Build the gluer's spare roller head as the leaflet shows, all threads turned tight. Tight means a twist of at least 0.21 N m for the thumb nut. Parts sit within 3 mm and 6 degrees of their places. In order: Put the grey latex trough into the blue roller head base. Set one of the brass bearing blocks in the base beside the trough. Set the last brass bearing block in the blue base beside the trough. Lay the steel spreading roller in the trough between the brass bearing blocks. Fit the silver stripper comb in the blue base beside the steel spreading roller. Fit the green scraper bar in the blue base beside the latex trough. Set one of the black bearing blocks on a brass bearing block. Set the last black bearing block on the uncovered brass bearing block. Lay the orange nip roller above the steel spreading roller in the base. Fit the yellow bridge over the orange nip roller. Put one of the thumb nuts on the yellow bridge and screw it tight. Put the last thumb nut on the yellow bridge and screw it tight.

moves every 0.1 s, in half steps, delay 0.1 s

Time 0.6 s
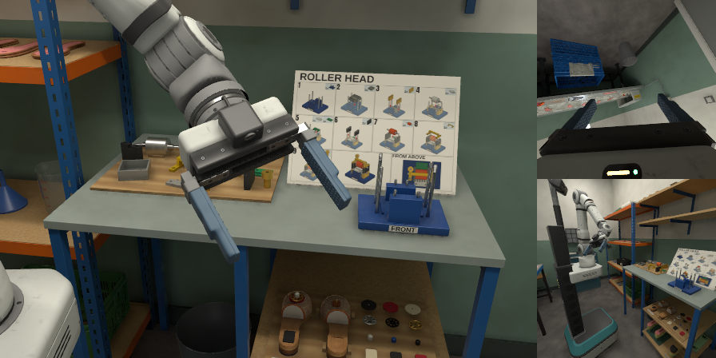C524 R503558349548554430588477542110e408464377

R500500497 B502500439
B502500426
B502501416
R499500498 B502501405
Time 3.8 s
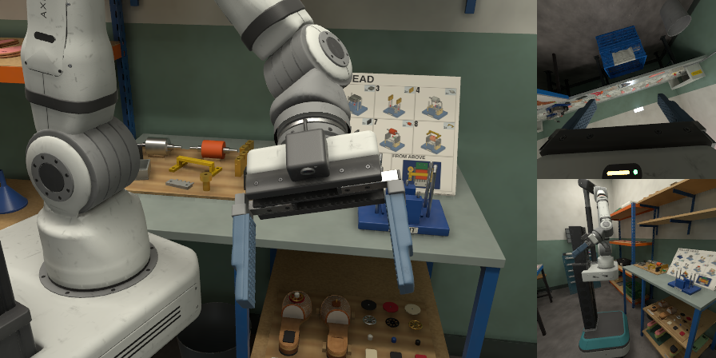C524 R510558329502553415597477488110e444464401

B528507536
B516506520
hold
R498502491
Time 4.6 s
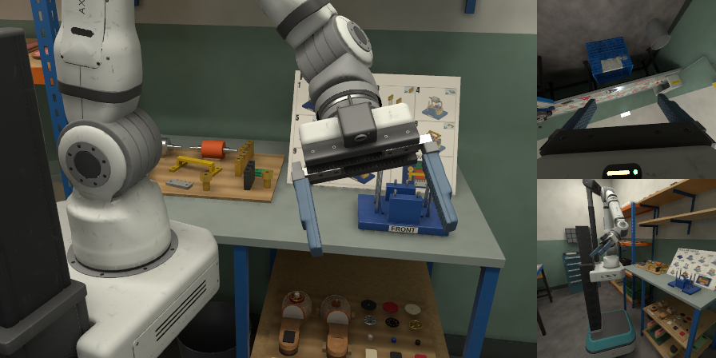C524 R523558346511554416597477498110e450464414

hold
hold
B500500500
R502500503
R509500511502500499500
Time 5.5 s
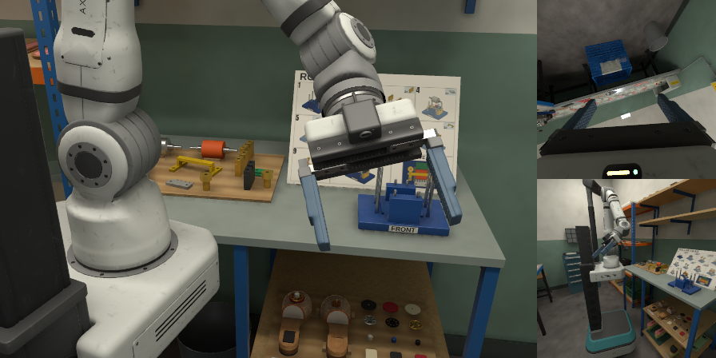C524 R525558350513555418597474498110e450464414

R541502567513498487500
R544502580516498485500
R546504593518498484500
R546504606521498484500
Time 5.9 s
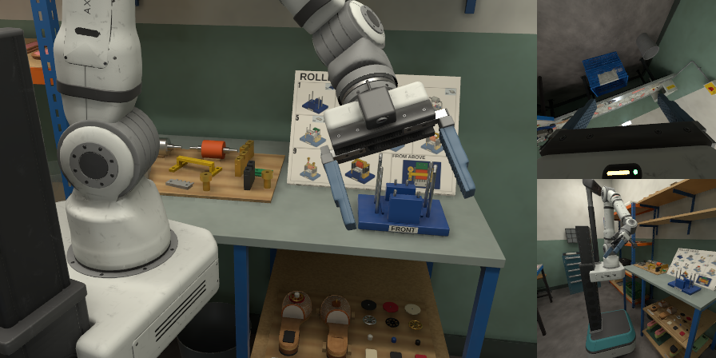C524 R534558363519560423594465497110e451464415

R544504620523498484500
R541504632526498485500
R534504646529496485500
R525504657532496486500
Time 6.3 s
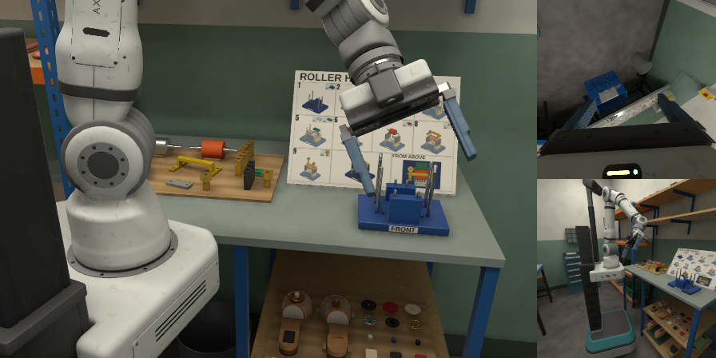C524 R543559387528569433589456491110e452464418

R514504669534496489500
R501504678537496492500
R488502684536496495500
R472498686539496498500
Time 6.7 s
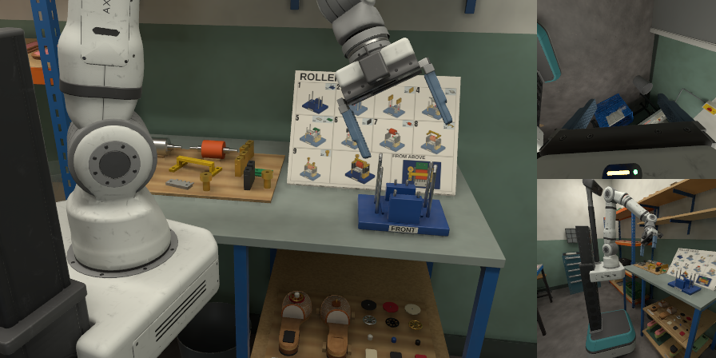C524 R547560421536579451585451483110e453464421

R457496687538496501500
R440494685538494503500
R426492679536494508500
R412490671536494510500
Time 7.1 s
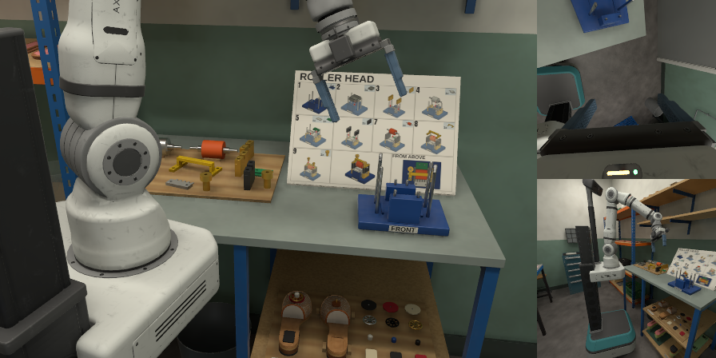C524 R537559464537590476586457473110e452464425

R402488661534494514500
R394486647531494517500
R389484634529494518500
R386484618525496519500
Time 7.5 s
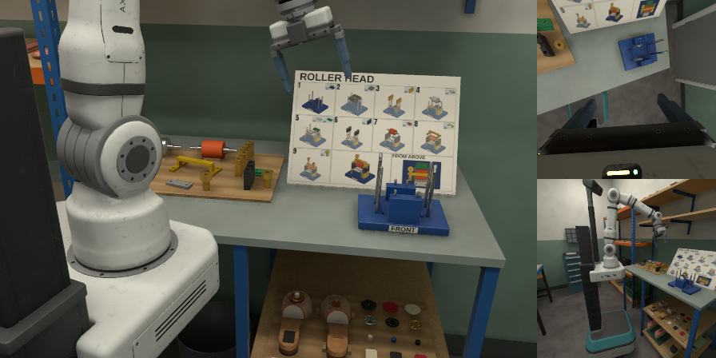C524 R520557493531595496590470468110e450464428

R388484604522496519500
R393484590519494518500
R399482575516494518500
R408482561515496516500
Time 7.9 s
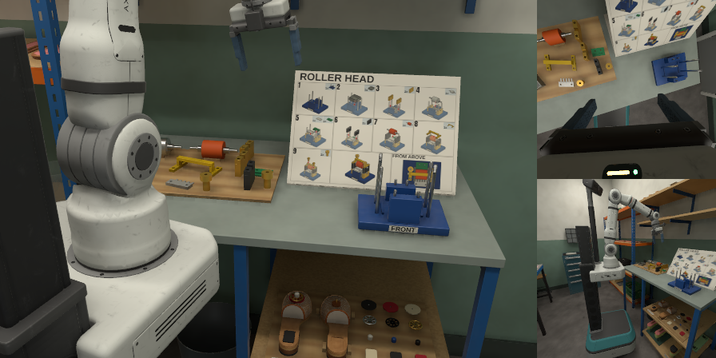C524 R495553517518598513594487468110e448464431

R421486548511496514500
R434488536509496511500
R451490525506498508500
R469494516505500506500
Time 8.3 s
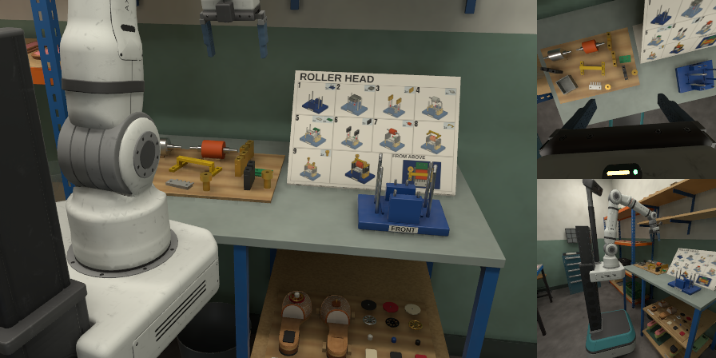C524 R479550527509598520595497470110e446464431

R486498508
hold
hold
hold
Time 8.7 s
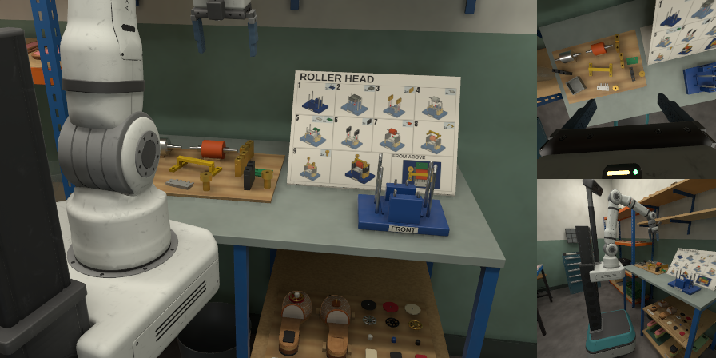C524 R477550529507597522595500470110e446464431

R499502498
R500514500e500514500
R500530500e500532500
R500546500e501544502
R500554500e501546504
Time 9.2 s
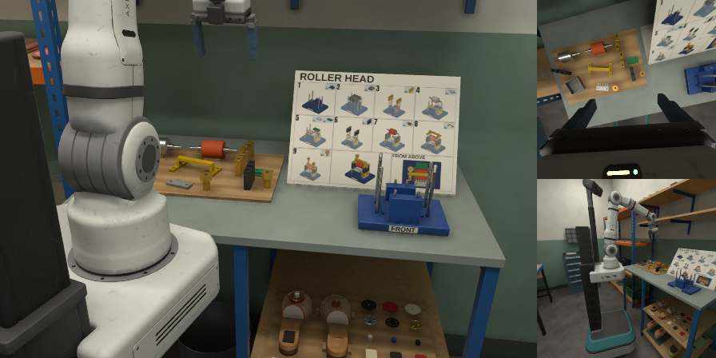C524 R477553529507597522595500470110e446467431

R500550500e501544502
R500546500e501544502
R500540500e500544500
R500542500e500544500
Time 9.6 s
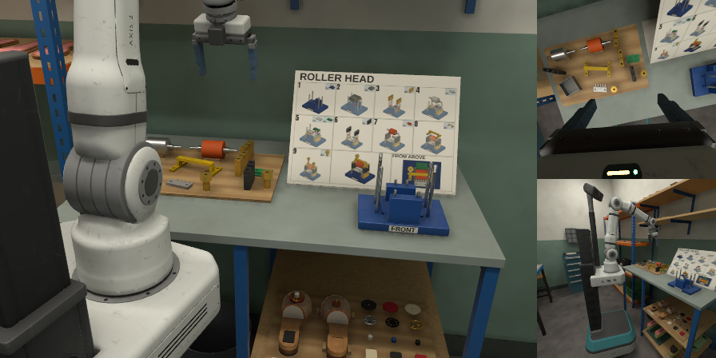C524 R477564529507597522595500470110e446477432

R500542500e500544500
R502542499e500544500
R500538497e499544498
R500526500e499540496
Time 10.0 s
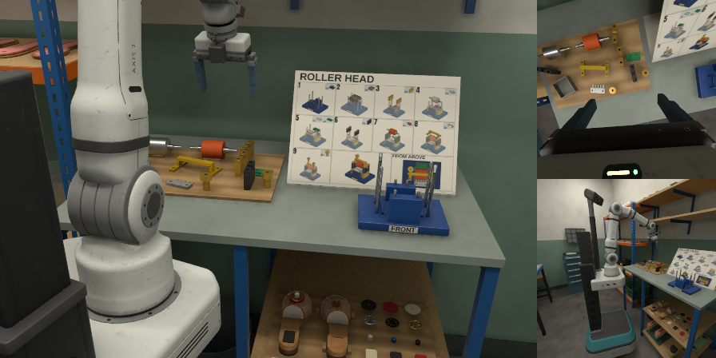C524 R477574529507597522595500470110e446488432

hold
hold
hold
hold
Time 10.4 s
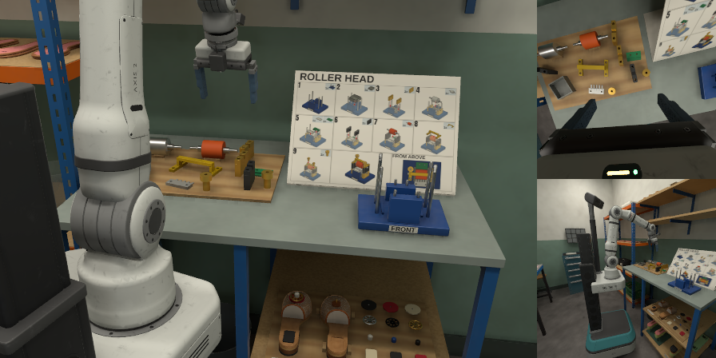C524 R477576529507597522595500470110e446491431

hold
R482510503501496502486
R462520509503492500500
R437532516506488501500
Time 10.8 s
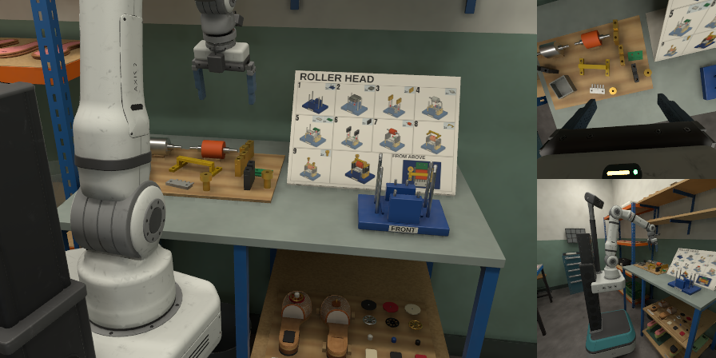C524 R474577529506597522596501472105e446491431

R420538521507486500500
R410544524508484501500
R407546526508482501500
R406546525508482501500
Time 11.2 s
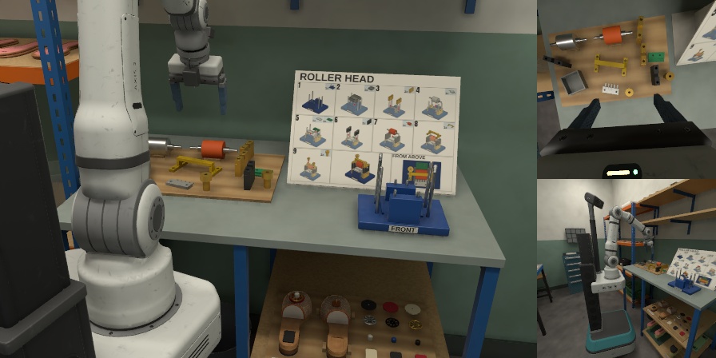C524 R458585534504596528598502482096e444491433

R406546525506482501500
R406544525506482501500
R406548525506482501500
R407548524508484501500
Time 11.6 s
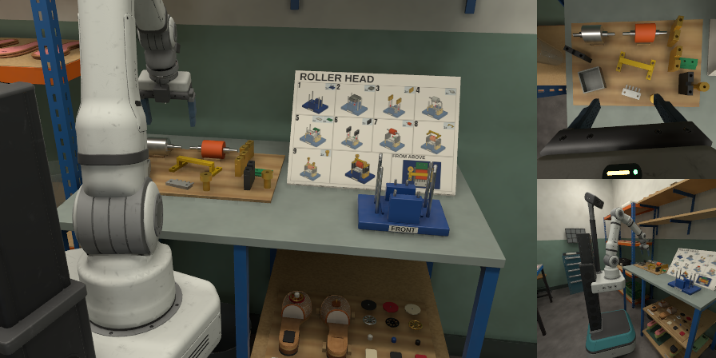C524 R436596540500595533600502496096e440493441

R410550524508484501500
R413554524510484500500
R418556525512486499500
R435556517512488499500
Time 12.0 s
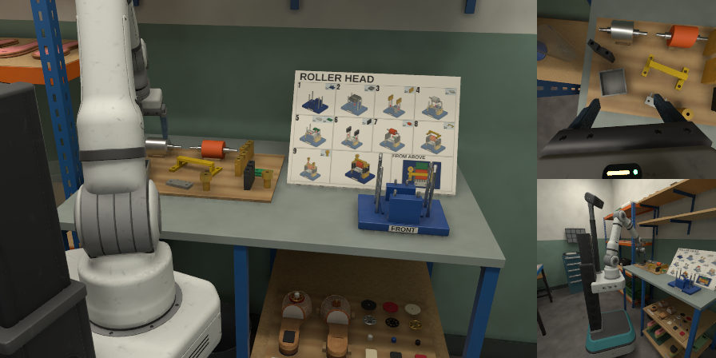C524 R418607546497592539600501507096e434496451

R457554510507492500500
R481542505
R492530503
R497516500
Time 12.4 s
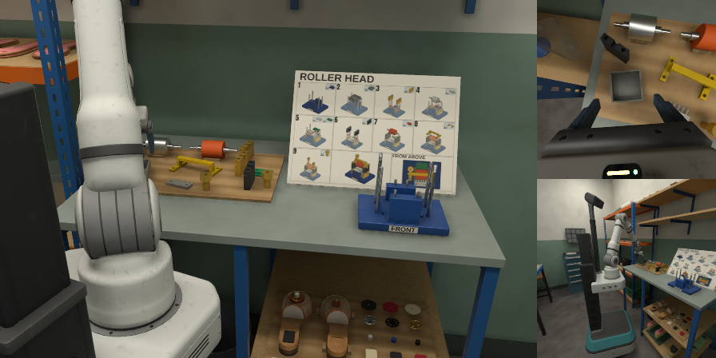C524 R412616547496591541599500511096e431499457

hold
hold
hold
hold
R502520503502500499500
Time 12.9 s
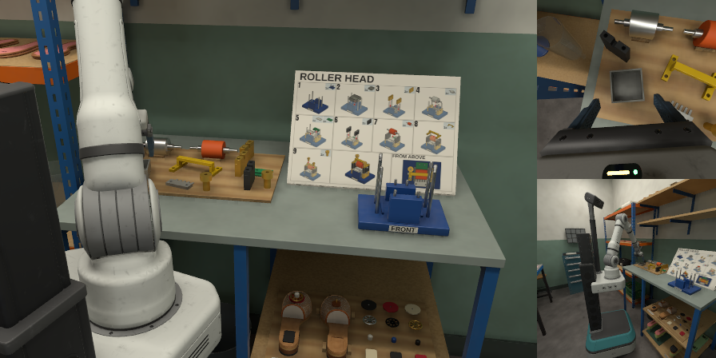C524 R412617547495591541599500511096e431499458

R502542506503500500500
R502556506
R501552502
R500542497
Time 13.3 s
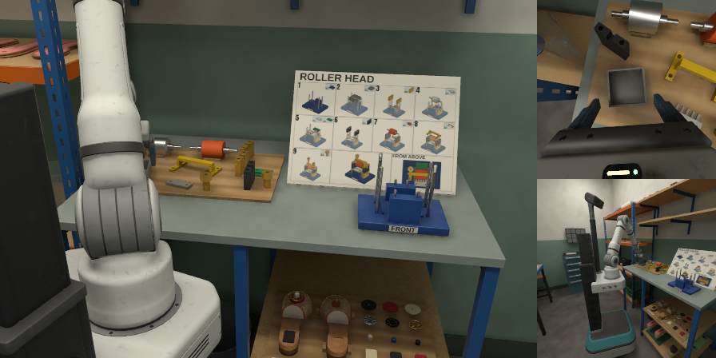C524 R412626548495590543599500511096e429503465

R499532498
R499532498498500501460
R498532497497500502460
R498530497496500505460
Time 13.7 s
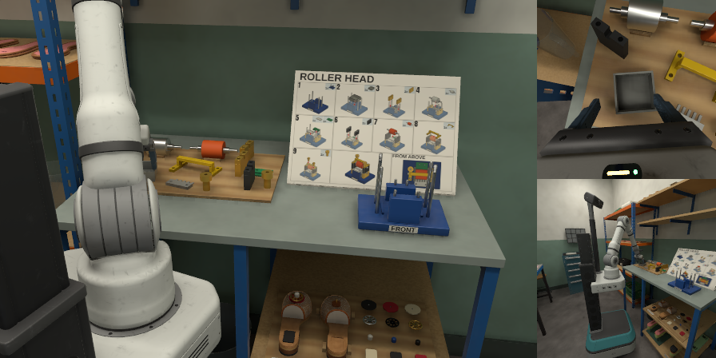C524 R413627548498590544599497511095e429503465

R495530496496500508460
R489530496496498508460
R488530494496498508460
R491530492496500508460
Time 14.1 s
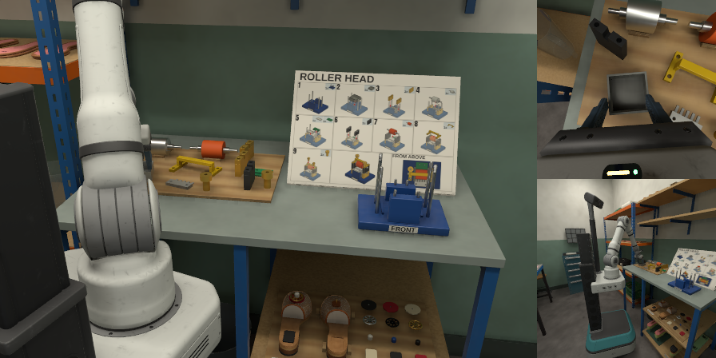C524 R413627549499590544599496511066e429503465

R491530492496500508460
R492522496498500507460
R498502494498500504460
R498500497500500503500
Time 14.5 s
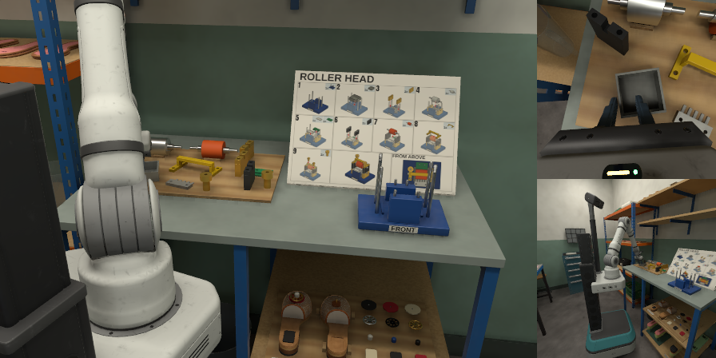C524 R412631548496590542599499510023e428504467

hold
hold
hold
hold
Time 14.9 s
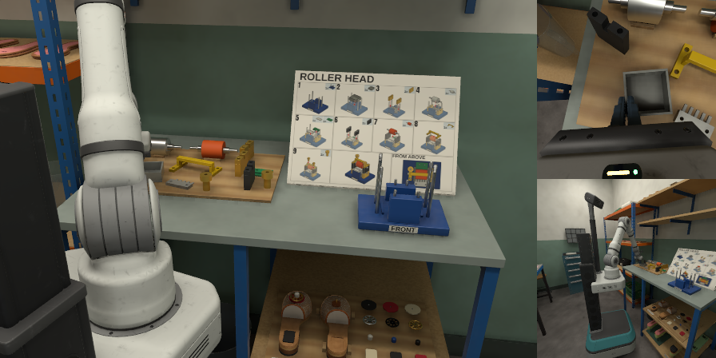C524 R412631548496590543599500510003e428504467

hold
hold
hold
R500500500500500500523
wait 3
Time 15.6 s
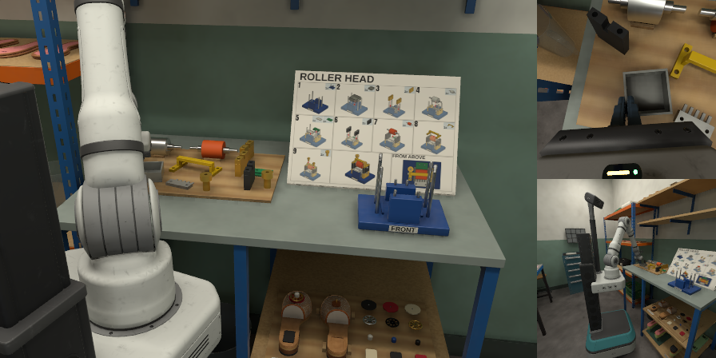C524 R412631548496590543599500510008e428504467

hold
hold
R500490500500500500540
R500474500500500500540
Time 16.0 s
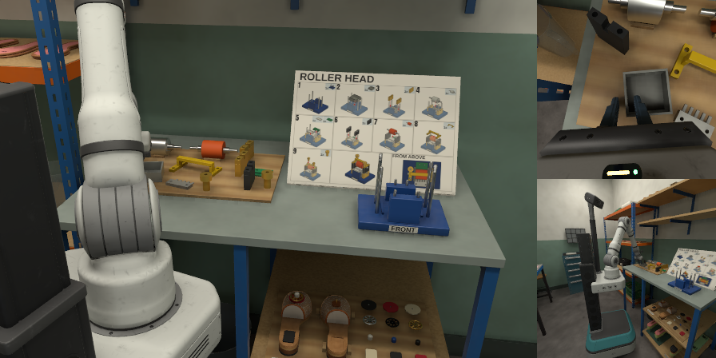C524 R412630548496590542599500510035e429504467

R502452499500500500540
R506434498500500500540
R520436493500500500537
R536460488
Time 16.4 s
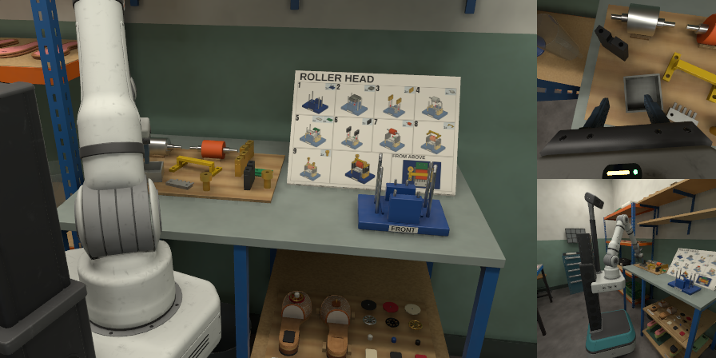C524 R414619548496590543599500510071e431499459

R542484485
R534496489
R520498493
R509500495
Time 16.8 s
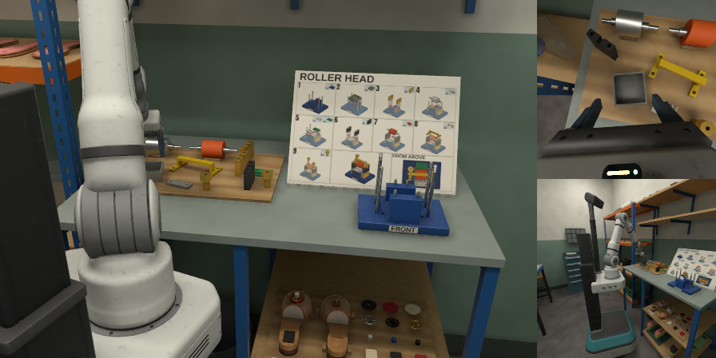C524 R420617545495590543599500510090e434498456

hold
hold
hold
R498514501
R500532500
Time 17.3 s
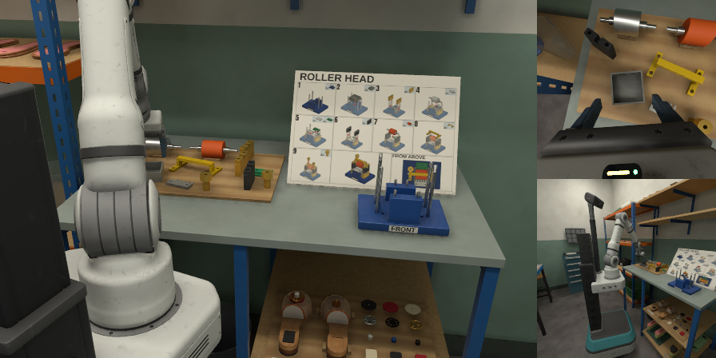C524 R421617545496590543599500510090e434498456

R500546500
R500548500
R499540498
R499532498
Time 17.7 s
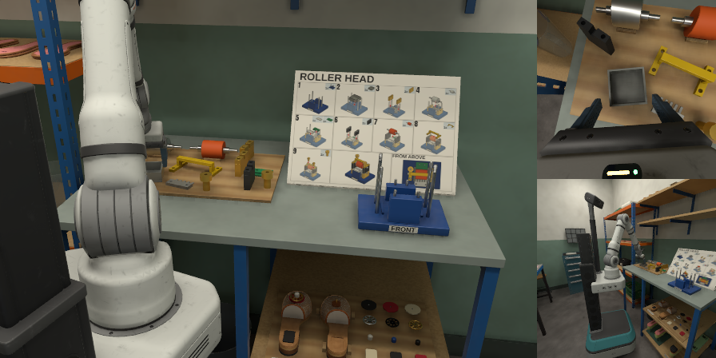C524 R421625545496590542599500510090e434500461

R500524497
R500520500
hold
hold
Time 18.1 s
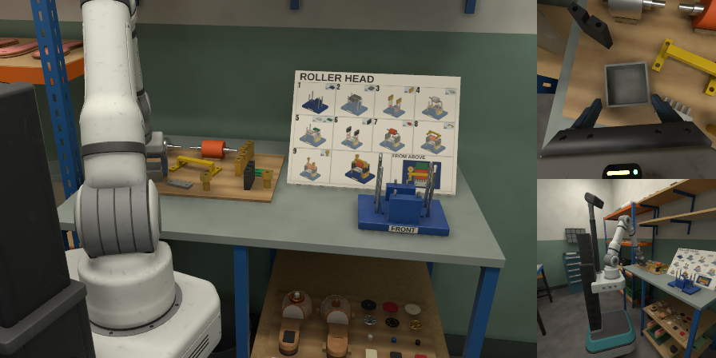C524 R421631545496590542599500510090e433503465

hold
R500500500499500498460
R500500500499500498460
R500500500500500500460
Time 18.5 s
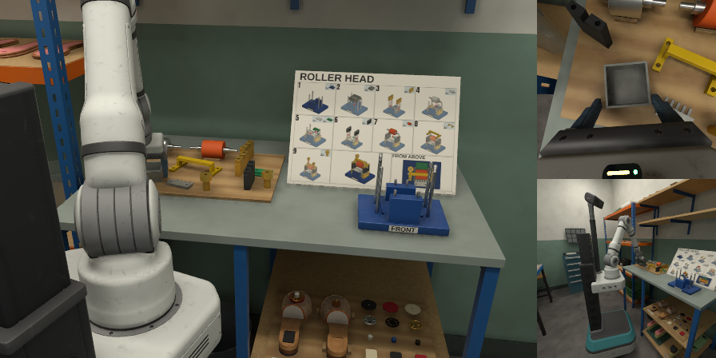C524 R421631545496591542599499510088e433503465

R502500499500500500460
R500500500500500500460
R500500500500500500490
R500500500500500500490
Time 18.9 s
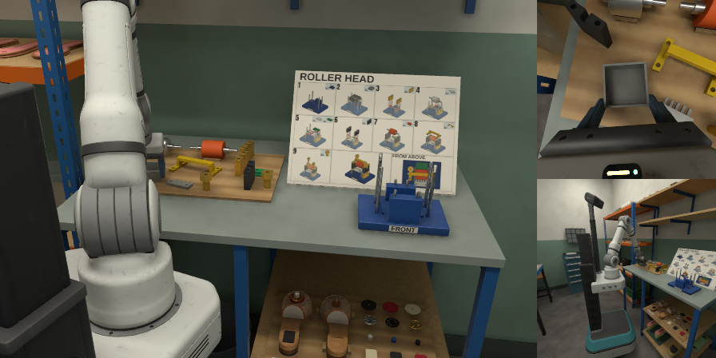C524 R421631545496591542599499510076e433503465

R500500500500500500490
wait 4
R500480500
R500456500
R502424499
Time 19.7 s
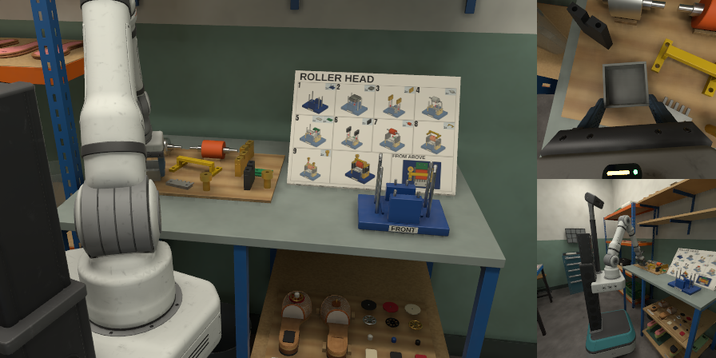C524 R421628545496591542599499510076e433502465

R508406497500502500500
R534406489497502500500
R564420478495504496500
R591444470492506496500
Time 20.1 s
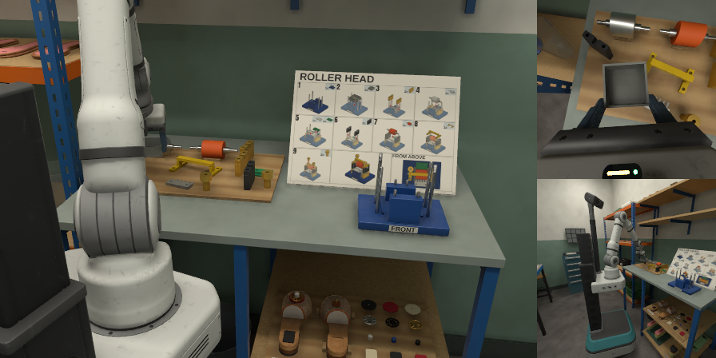C524 R425611543497591541600499509076e436496452

R603460463491506495500
R609470461491506495500
R610472463492506493500
R610474463492508493500
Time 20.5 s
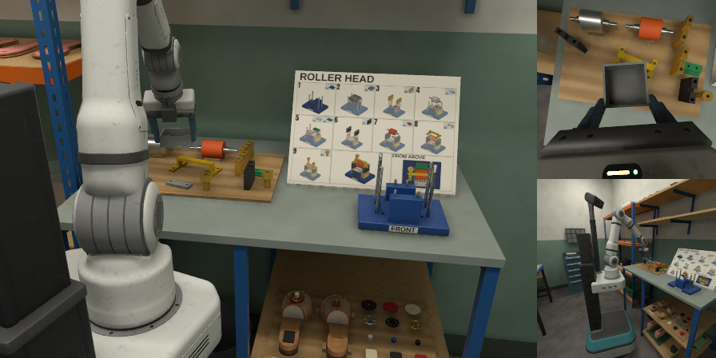C524 R446602535501594535600497506076e442493441

R610474463492508493500
R613474463494508492500
R613476463494506492500
R613480463494506492500
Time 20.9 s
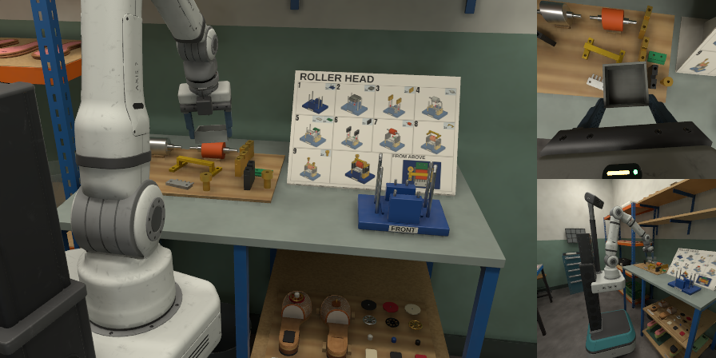C524 R471596526507595530600492501076e446491433

R613482463495508491500
R613482463495508491500
R613482463497506492500
R615484462497506492500
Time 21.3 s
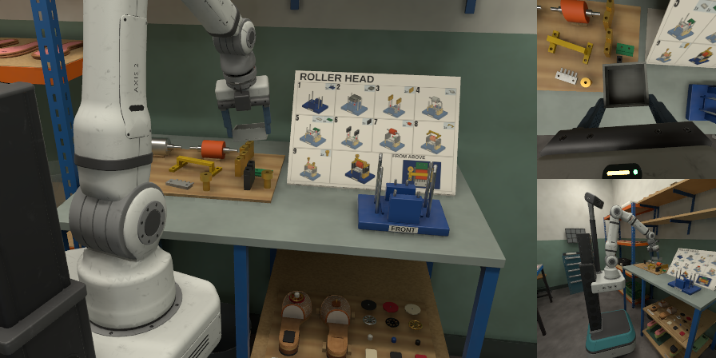C524 R494592519513596526599488496076e449491431

R615486462498508491500
R613486463500508493500
R613488463501506494500
R614490465502506496500
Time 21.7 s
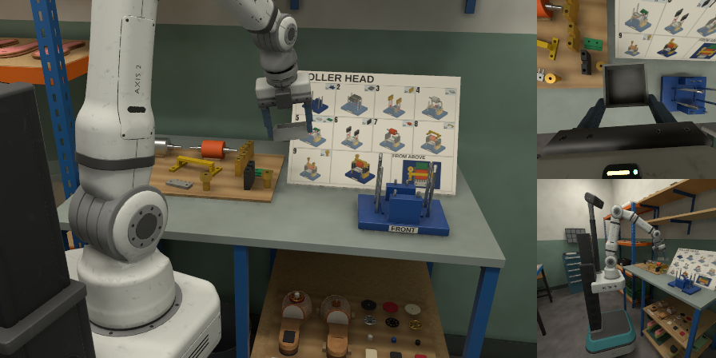C524 R517589511517595525598484492076e454491432

R614492465504506499500
R612494465507506502500
R612498465508504504500
R610500466510504507500
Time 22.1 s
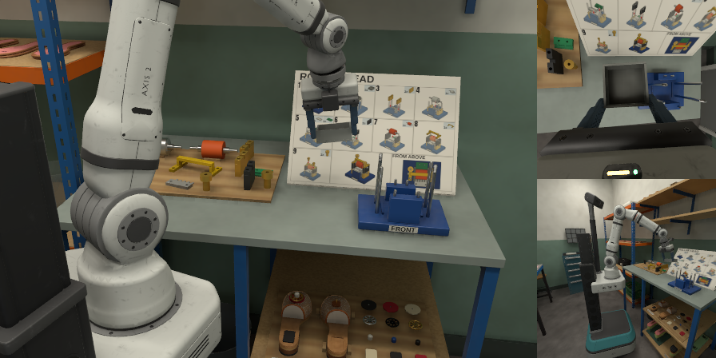C524 R537588504517595528598486488076e461493433

R610502466512504509500
R608502467515504509500
R606502467515502509500
R594508471513502510500
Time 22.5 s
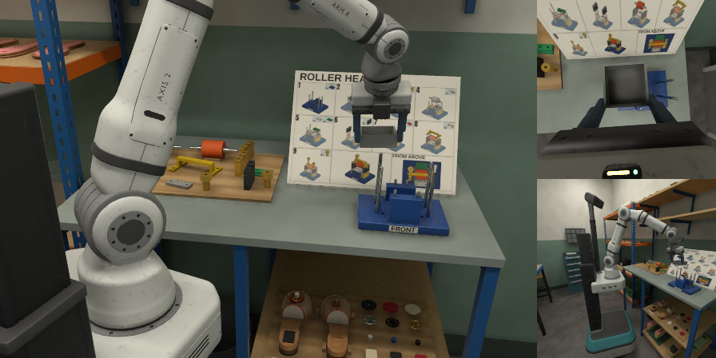C524 R562589496511592537599495485076e479499435

R577514476512502509500
R547520486
R522522493503502500500
R504516499
